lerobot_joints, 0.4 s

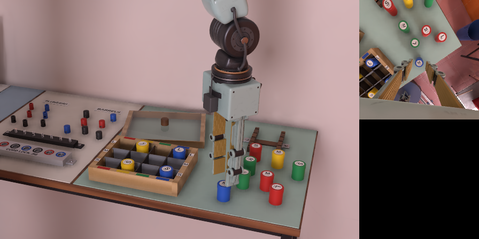R joints -26 45 114 1 21 -9, 656 312 83, 0 0 -100, 57 -82 0, 50. Torso joints 166. Base. Camera 677 -787 740, -11 89 -43, 99 13 2
{"j1.pos": -26.4, "j2.pos": 44.6, "j3.pos": 114.4, "j4.pos": 0.5, "j5.pos": 20.9, "j6.pos": -8.9, "grip.pos": 28, "t1.pos": 166.2, "forward.pos": 0.0, "left.pos": 0.0, "turn_left.pos": 0.0}

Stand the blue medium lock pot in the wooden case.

{"j1.pos": -26.6, "j2.pos": 46.2, "j3.pos": 114.6, "j4.pos": -0.9, "j5.pos": 19.0, "j6.pos": -7.3, "grip.pos": 28, "t1.pos": 166.2, "forward.pos": -0.1, "left.pos": 0.0, "turn_left.pos": 0.0}
